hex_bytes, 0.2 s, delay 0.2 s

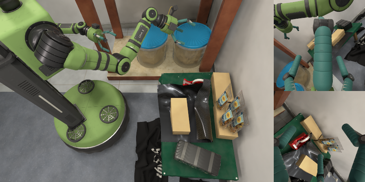R 200 585 690, 85 53 -5, 53 -85 -3, 102. L -229 597 697, 80 3 -60, -61 7 -79, 102. Camera 984, -10 85 51, 99 12 0

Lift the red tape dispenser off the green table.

803740874800800800000728811807800800800000
